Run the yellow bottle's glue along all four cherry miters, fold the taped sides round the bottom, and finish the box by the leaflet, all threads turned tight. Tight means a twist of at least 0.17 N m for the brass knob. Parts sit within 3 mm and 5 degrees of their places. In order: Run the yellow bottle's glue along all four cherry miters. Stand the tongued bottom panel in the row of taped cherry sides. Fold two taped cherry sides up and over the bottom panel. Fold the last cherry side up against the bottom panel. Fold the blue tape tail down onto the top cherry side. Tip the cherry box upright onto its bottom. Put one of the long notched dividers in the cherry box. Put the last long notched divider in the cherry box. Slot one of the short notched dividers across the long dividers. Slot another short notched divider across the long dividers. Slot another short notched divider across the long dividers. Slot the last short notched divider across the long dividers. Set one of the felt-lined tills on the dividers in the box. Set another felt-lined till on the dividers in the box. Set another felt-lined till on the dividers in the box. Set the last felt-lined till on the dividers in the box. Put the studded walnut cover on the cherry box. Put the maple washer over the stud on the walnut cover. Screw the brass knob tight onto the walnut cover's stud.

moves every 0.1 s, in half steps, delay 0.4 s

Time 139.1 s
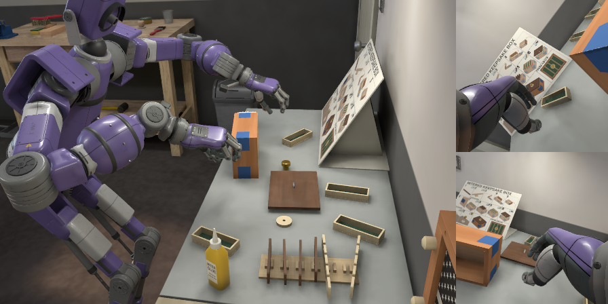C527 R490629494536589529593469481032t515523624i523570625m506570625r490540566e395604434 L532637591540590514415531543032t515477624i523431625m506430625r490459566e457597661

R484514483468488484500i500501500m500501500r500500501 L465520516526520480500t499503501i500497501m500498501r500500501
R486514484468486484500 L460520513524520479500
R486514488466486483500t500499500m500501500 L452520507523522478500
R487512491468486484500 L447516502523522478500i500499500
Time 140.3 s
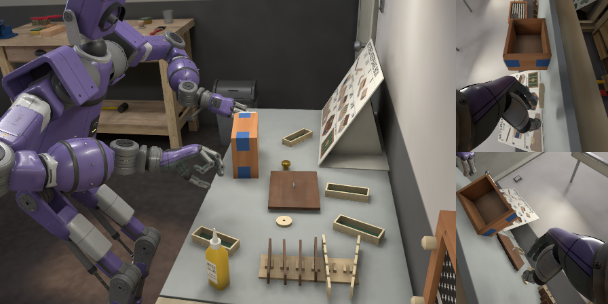C527 R482636483568572486570441540029t515525624i523569625m506568625r490540566e377595432 L505646596584549523461525589028t515475624i524432625m506432625r490460566e438599674

R496510525470482484500 L465498437516526477500e524530479
R496512529467484485500 L472494427515526476500e530538473
R497510532468484484500 L476494425515526476500e532540469
R500510536470482484500 L482492426515526476500
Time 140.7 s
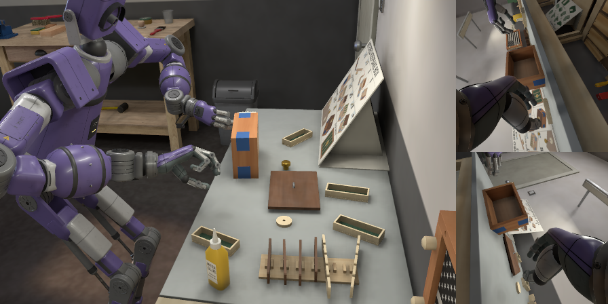C527 R480638486578559479558446561029t515525624i523569625m506568625r490540566e377596432 L495646587594532513481516597028t515475624i524432625m506432625r490460566e437602673

R501510541470482484500 L503492437512522481500
R505512547470482484500 L522494453508514488500
R507510553468480484500e524538510 L522496475505508494500
R509510556468480484500
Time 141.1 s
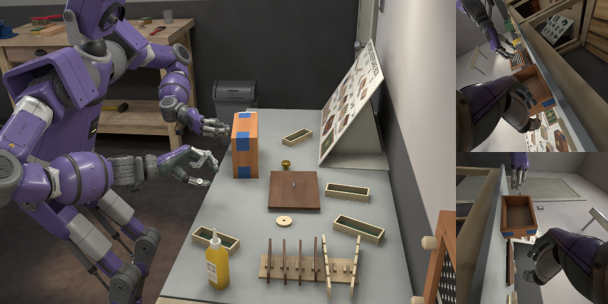C527 R480639492587544477543456579029t515525624i523569625m506568625r490540566e378601433 L489645572599514497502506600028t515475624i524432625m506432625r490460566e443610668

R509510556470482484500
R509512561470480484500
R509510561470480484500
R514510557472482485500
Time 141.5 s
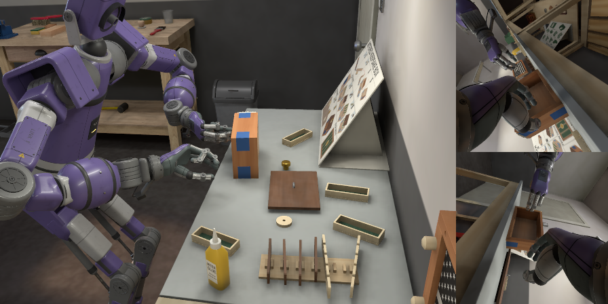C527 R481641502594528482526471592029t515525624i523569625m506568625r490540566e381609435 L492643563599507489511500599028t515475624i524432625m506432625r490460566e448613663

R527508543477484488500
R539504529484488492500
R528502515491494495500
hold
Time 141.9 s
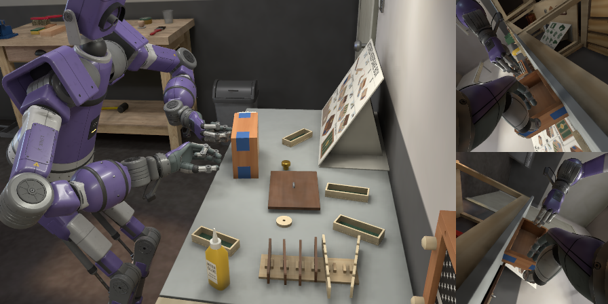C527 R483643515599513490511490599029t515525624i523569625m506568625r490540566e387618438 L492643563599507489511500599028t515475624i524432625m506432625r490460566e448613663

R500500500
L500500500
hold
R503500499 L503500499
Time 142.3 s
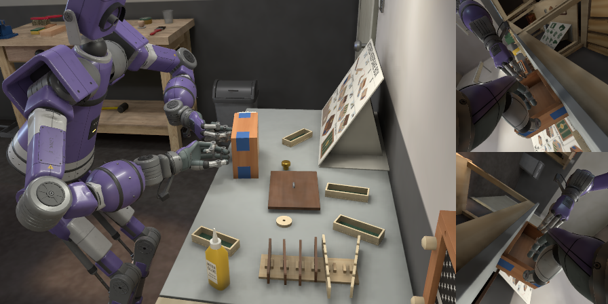C527 R489643521600506496504500600029t515525624i523569625m506568625r490540566e395622441 L492643563599507489511500599028t515475624i524432625m506432625r490460566e448613663

R513500497 L512500499
R521500498 L521500499
R529500497 L528500499499498502500
R529500497 L528500499
R528500499501500503500 L528500499
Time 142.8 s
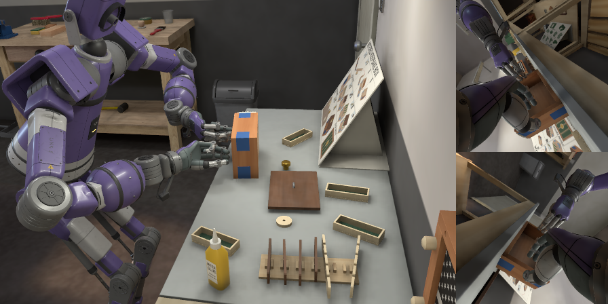C527 R489643521600507496504500600029t515525624i523569625m506568625r490540566e395622441 L492643563599507489511500599028t515475624i524432625m506432625r490460566e448613663

R526500498 L525500499
R516498499 L516500499
R504500500
R500500500 L500500500
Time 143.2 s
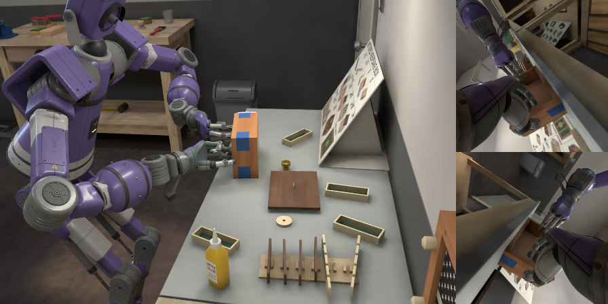C527 R495643520600507496504500600029t515525624i523569625m506568625r490540566e400623442 L498643563599507490510501599028t515475624i524432625m506432625r490460566e450612662

Rt500503500i500498500m500498500 Lt500497500i500503500m500503500
Rt500505500i500495500m500495500 Lt500495500i500505500m500505500
Li500505500
Rt500504500i500495500m500495500 Lt500495500i500506500m500505500
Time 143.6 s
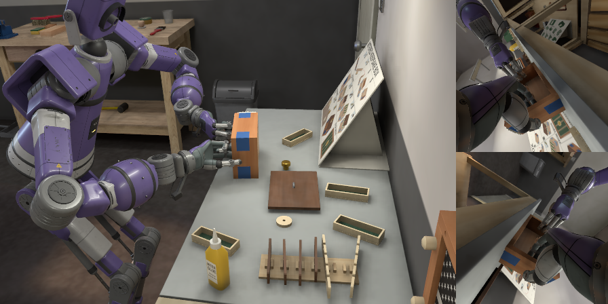C527 R498643520600508496504500600029t515525624i523569625m506568625r490540566e401623443 L501643563599507489510501599028t515475624i524432625m506432625r490460566e450612662

Rt500504500i500495500m500495500 Lt500496500i500506500m500505500
Ri500495500m500495500 Lt500496500i500506500m500505500
Rt500504500i500495500m500495500 Lt500496500i500506500m500505500
Rt500504500i500495500m500495500 Lt500496500i500506500m500505500
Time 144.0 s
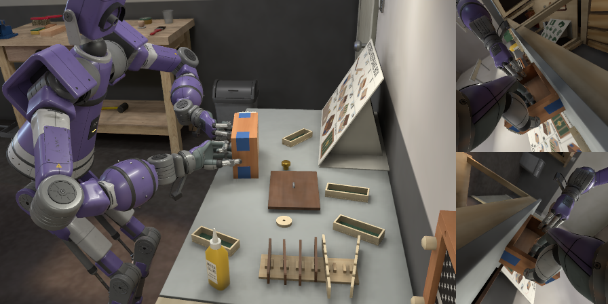C527 R498643520600508496504500600020t515530624i523564625m506564625r490540566e401623443 L501643563599507490510501599019t515470624i524436626m506437625r490460566e450612662

Rt500504500i500497500m499500500 Lt500496500i500501500m501500500
Rt500504500i500500499m500501500 Lt500499500i499503499m500501499
Rt499500500i500498499m500498499 Lt501489496i498508497m500506497r500500499
Rt501510497i499493498m500492497r500500498 Lt502480492i497514495m499512495r500500497
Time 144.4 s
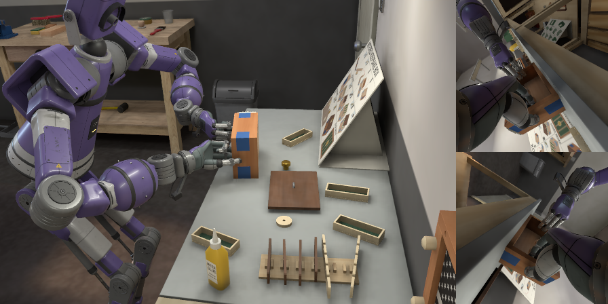C527 R498643520600508496504500600011t515534624i524559626m506559626r490540566e401623443 L501643563599507489511501599009t515466624i524442626m506442626r490460566e450612662

Rt502519492i498487496m499487495r500500497 Lt503473488i497517493m499514493
Rt503527488i497484494m499485493 Lr500500497
Rt503526488r500500497 Lt503474488m499514493r500500497
Ri497484494m499486493r500500497
Li495516493r500500497
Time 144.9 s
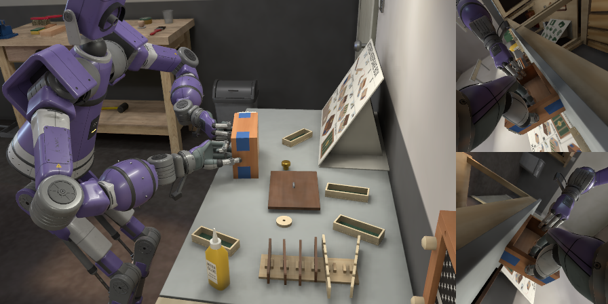C527 R498643520600508496504500600006t515537624i524558626m506558625r490540565e401623443 L501643563599507489511501599005t515463624i524444626m506443625r490460564e450612662

Rr500500497
Lr500499497
Rr500501497
R499492497 L499492502
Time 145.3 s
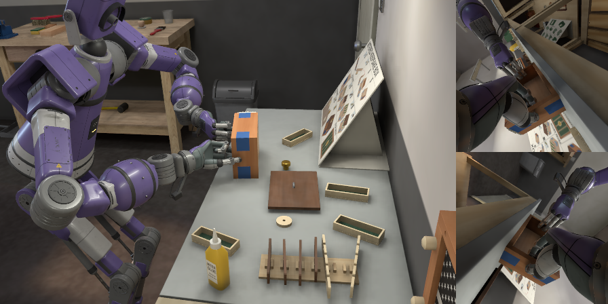C527 R498643520600508496504500600004t516538624i525557626m507557625r490540562e401623443 L501643563599507489511501599004t515463624i525444626m506444625r490460561e450612662

R500482496500500504500 L500482500500500504500r500499498
R500474496502500514500r500501498 L503472499502500514500
R500472496505502525500 L504468500504502527500
R501474494506504532500 L504470497506502532500e516448508
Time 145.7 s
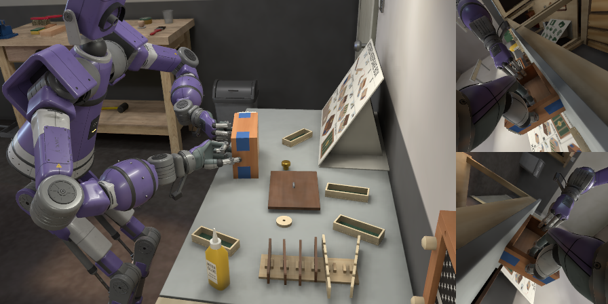C527 R498643520600508496504500600004t516538624i526557626m506557625r490541559e401623443 L501643563599507489511501599004t515463624i524444626m506444625r490459558e450612662

R499476493504504536500i495484493r499501499 L504472497507502535500
R499482493504502536500 L505478496507502535500
R501484494504502536500 L506482496504502536500
R501486494506502537500 L506482496504504536500
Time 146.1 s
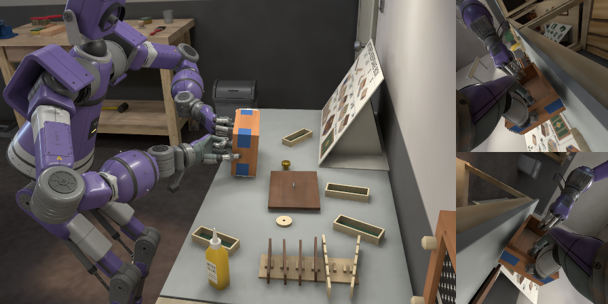C527 R497640520598518496504498600004t516538624i526557626m506557626r490542557e405615440 L501640562598518489511501599004t515463624i524444626m506444625r490458556e451608663

R503486495506504537500 L508484497507504535500
R503488495506504537500e528420503 L508484497507502535500
R504490493504502536500 L509488496506502537500
R504492493504502536500 L509490496506502537500
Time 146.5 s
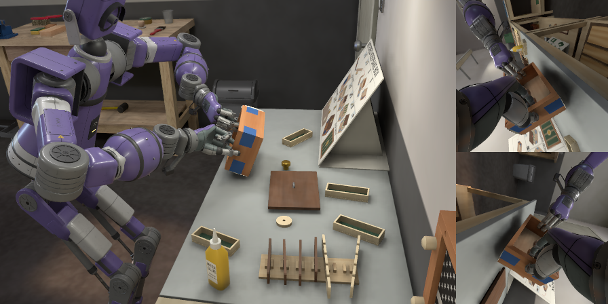C527 R497637519590542496507496600004t516538624i525557626m506557626r489543556e412599437 L502636561590543488513500599004t515463624i524444626m506444625r490458556e455598663

R505494494506504537500 L509492496507502535500
R505496494506504537500e528414528 L511494497505502534500
R506498492504504536500e527424530 L512496495505502534500e520460479
R507500490502504535500e523452525 L512500495507502535500e521466473
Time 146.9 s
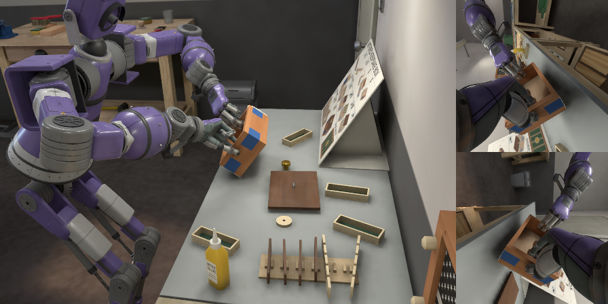C527 R497635518576565496509495599004t516538624i525557626m506557626r489543556e418584438 L503634560575565488515500599004t515463624i524444626m506444625r490458556e458589662

R509500491505504534500e519494512 L513502496506502537500e524474472
R506504492507502535500e516522504 L513506496506502537500
R506508492506502537500 L513506496506504537500
R506510492506502537500 L513510496507504535500
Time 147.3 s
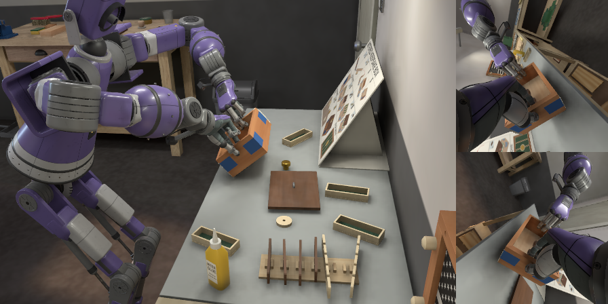C527 R497636517557582497513494599004t516538624i525557626m506557626r489543556e423567443 L504634559557582490517501599004t515463624i524444626m506444625r490458556e462581658

R508510493506502537500t504525489 L515512497507502535500
R508512493504502536500 L513516496507502535500
R508514493504502536500 L514518494506502537500
R508518493504502536500 L514520494505502534500e525512456
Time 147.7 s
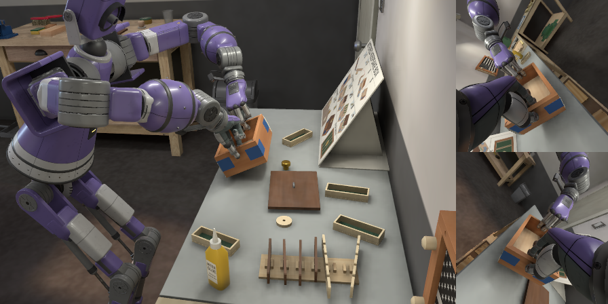C527 R498637516535594500517494598004t516538624i525557626m506557626r489543556e428569446 L505636558533594492519502598004t515463624i524444626m506444625r490458556e467578652

R508520493506502532500 L513520496504502531500
R505512496505502521500 L508512497503502520500
L503506499502502510500
R498498499499500502500
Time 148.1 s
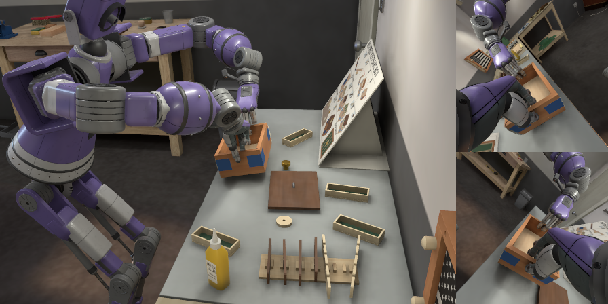C527 R499640515509600503520496598004t516538624i525557626m506557626r489543556e434574449 L507640557508600496520503598004t515463624i524444626m506444625r490458556e473581644

hold
hold
hold
R501504498 L502504501
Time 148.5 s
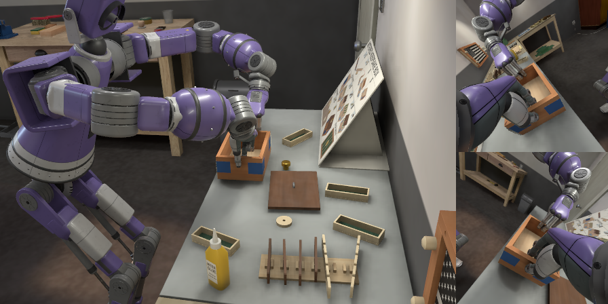C527 R499643514493600506521496598004t516538624i525557626m506557626r489543556e439577453 L508643556492600497521504598004t515463624i524444626m506444625r490458556e476584638

R501510498 L502510501
R501512498 L502512501
R501510498t503519492i496487495m499489495 L501510503t502481493i497513495m500511495r500499500
R500506500t501507498i499496499m500496499 Lt501493498i499505498m500504498
Rt500499500i500501500m500501500 Lt500501500i500499500m500499500r500501500
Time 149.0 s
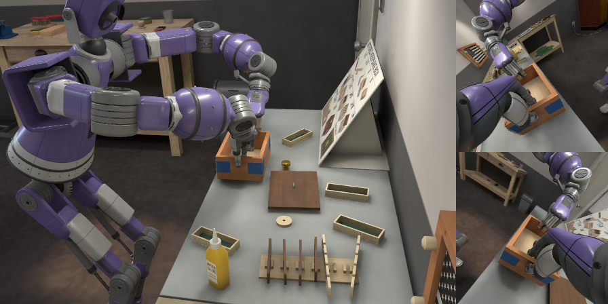C527 R499643514493600505521496598004t516538624i525557626m506557626r489543556e439577453 L508643556492600497521504598004t515463624i524444626m506444625r490458556e476584638

Rt500499500i501501500m500501500 Lt500501500i500499500r500501500
Rt500498500i500502500m500502500 Lt500502500i500498500m499498500
Rt500498500i500502500m500502500 Lt500502500i500498500m500498500
Rt500494500i500506499m500505499r500499502 Lt500506500i500494500m500495500r500500502
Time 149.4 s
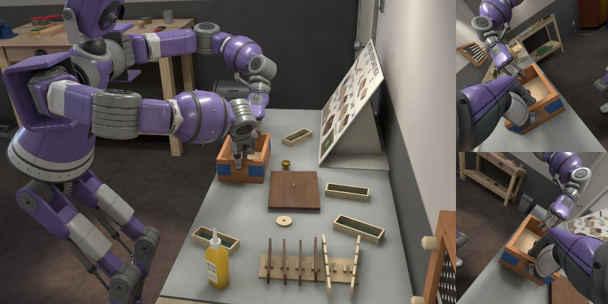C527 R499645515493600505521496598005t516537624i524557626m506557626r489543556e439578453 L508645556492600497521505598005t515463624i524444626m507443625r490457556e476585637

Rt500493500i499507499m500506499r500499505 Lt500506500i500492499m500493499r500501505
Ri499505499r501497506 Li499494499m500495499r500502506
Ri499502500m500502500r501498507 Li499498499r500502506
Lr500501505
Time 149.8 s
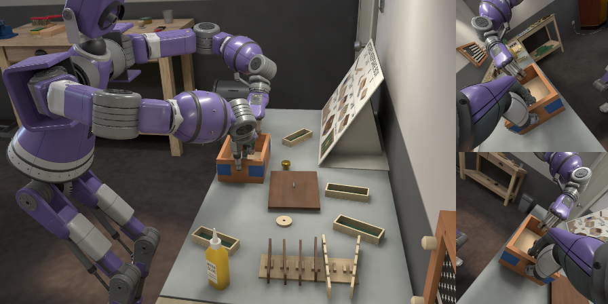C527 R499645514493600505521496598010t515535624i525560626m506560626r489543556e439578453 L508645557492600497521504598010t515465624i524440626m506440626r490458556e476585638

Rr500500504 Li500501500
hold
Lr500499501
hold
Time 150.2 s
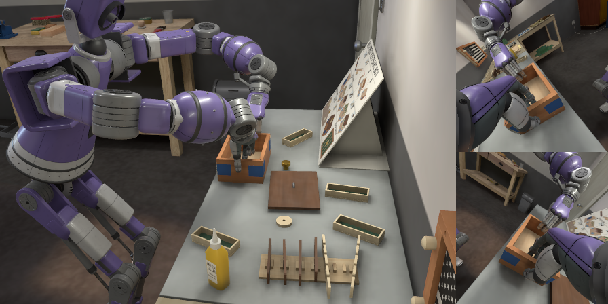C527 R499645514493600505521496598022t515528624i524566625m506566625r490540562e439578453 L508645557492600497521504598022t515471624i524434625m506435625r490460562e476585638

R500496500 L500498500r500500501
R500480500 L500482500
R500462500e495478497 L500462500
R500454500e496472498 L500452500e498472504
R498456499e496474498 L500454500502500501500e501474498
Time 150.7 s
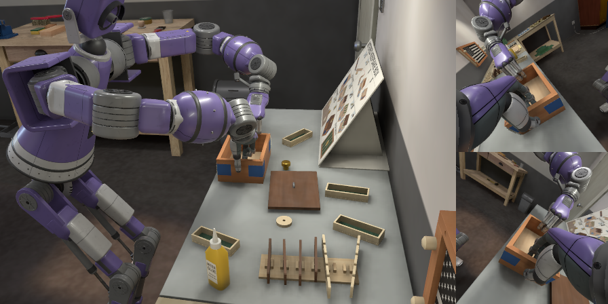C527 R499645514493600505521496598023t515528624i524565625m506565625r490540566e439578453 L508645557492600497521504598022t515471624i524435625m506434625r490460566e476585638

R500470500 L501468498
R500492500
hold
hold
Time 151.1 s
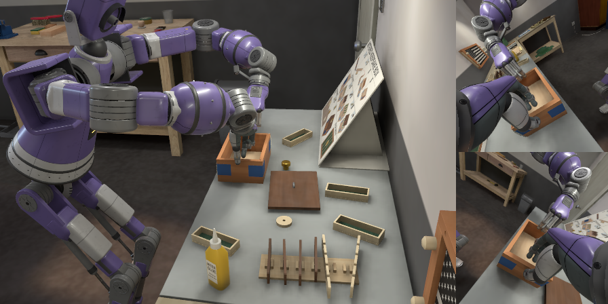C527 R499638514494600505521496598023t515528624i524565625m506565625r490540566e438575453 L509637557492600497521504598022t515471624i524435625m506434625r490460566e476582638

hold
Rt500496501i500506501m500497498
Rt499484503i497519503m499485486
Rt500470501i496531501m499477466
Rt500465498i493533497m500481459
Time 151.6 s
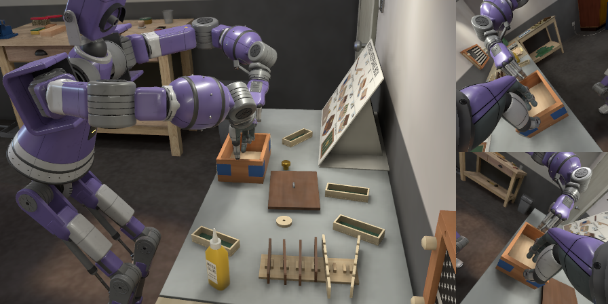C527 R499635514493600505521496598023t515528624i524565625m506565625r490540566e438573453 L508635556492600498521504598022t515471624i524435625m506434625r490460566e476580638

Rt500474496m501492467
Rt500486497i495511497m501501481
hold
Rm500501496
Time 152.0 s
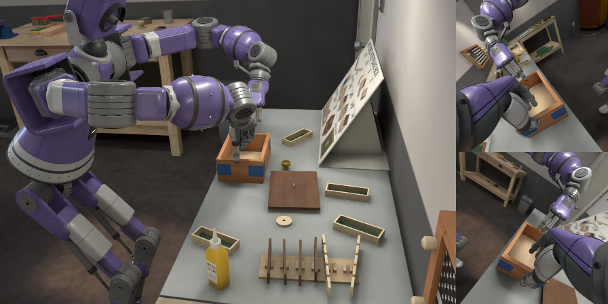C527 R499635514493600505521496598045t515508627i521589628m505546602r490540566e438573453 L508635556492600498521504598022t515471624i524435625m506434625r490460566e476580638

R500494500t500507501i500498501 L500494500
R500462500t500511501i500493501 L500462500
R500430500t500512501i500488501 L500432500
R500442500t500513500i500488500 L500442500
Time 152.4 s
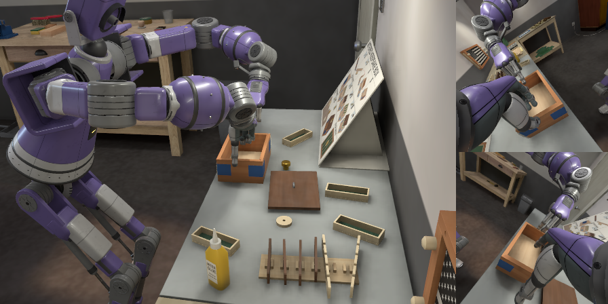C527 R499635514493600505521496598072t515488623i515605624m506544575r490540566e438573453 L508635556492600498521504598022t515471624i524435625m506434625r490460566e476580638

Rt500512500i500488500
Rt500513500i500488500 L500498500
Rt500514500i500487500
Rt500513500i500488500
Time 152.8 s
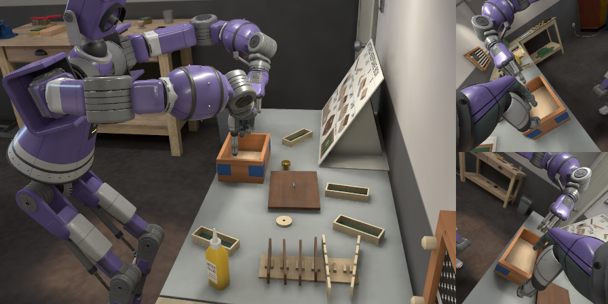C527 R499626514494600505521496598055t515499624i515595625m506544574r490540566e437570453 L509626556492600498521504598022t515471624i524435625m506434625r490460566e476578638

Rt500510500i500488500 L500500500 B501497500
Rt500508500i500488500 B506491500
Rt500508500i500488500 B512482500
Rt500509500i500490500 B517475500
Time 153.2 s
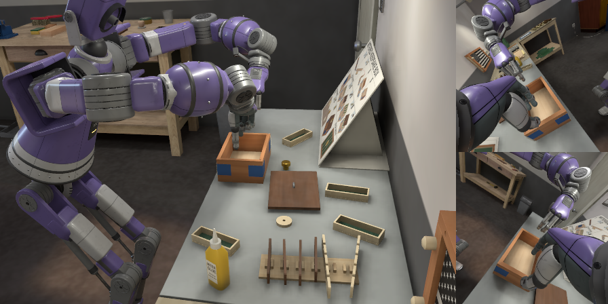C527 R499625514493600505521496598032t515515624i515580625m506544574r490540566e437569453 L508625556492600498521504598022t515471624i524435625m506434625r490460566e476577638

Rt500505500i500495500 B520471501
R499500497t500504500i500497500 B521470501
Rt500500499i500498500 B520472500
Rt500508498i501490498m500500499r500500499 B515478500
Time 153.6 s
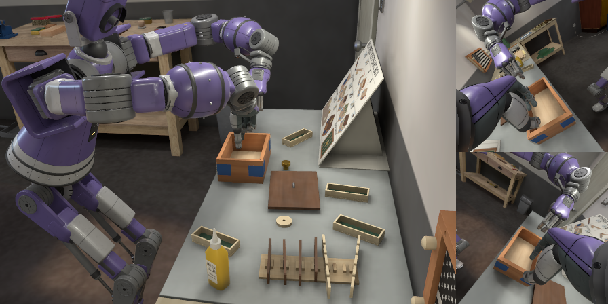C527 R501625509494600505521497598014t515526625i515566626m506543574r490540566e438569449 L510625551492600498521504598022t515471624i524435625m506434625r490460566e477577634

Rt500502500i500499500m500501500r500500501 B510486500
Rt500506499i501494498m500500499r500500499
Rt500498501i499505501m500500501r500500501
hold
